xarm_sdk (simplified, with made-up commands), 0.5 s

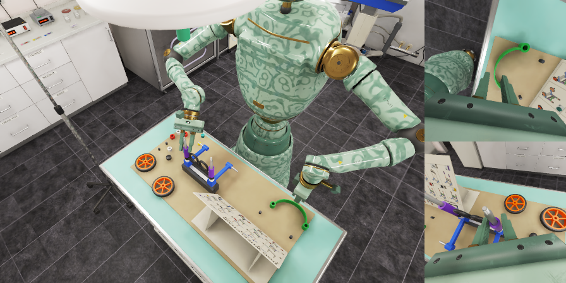R 533 -74 165, 64 36 -68, 50 -87 1, 26. L 361 363 85, 1 -1 -100, 100 7 0, 25. Base. Camera 878 424 958, -44 -44 -78, -69 73 -2
right.set_servo_cartesian([533.1, -74.1, 165.2, 179.3, -47.1, 30.6])
right.set_gripper_position(201)
left.set_servo_cartesian([360.8, 363.4, 85.3, 179.7, 0.4, 94.3])
left.set_gripper_position(192)
base.move(0.0, 0.0, 0.0)

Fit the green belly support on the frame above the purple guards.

right.set_servo_cartesian([507.9, -110.2, 173.7, 179.6, -44.6, 27.8])
left.set_servo_cartesian([360.5, 363.6, 57.2, 179.7, 0.4, 94.3])
base.move(0.1, 0.0, 0.0)
